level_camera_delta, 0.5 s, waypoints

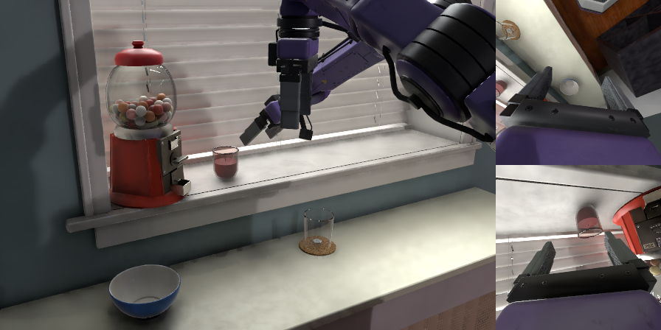R 28 320 1184, -56 70 44, -64 -4 -77, 94. L 80 171 768, 0 100 0, -29 0 -96, 94. Camera 1273, 0 32 95, 100 0 0

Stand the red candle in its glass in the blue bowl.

R444494510518490517500 L500500500
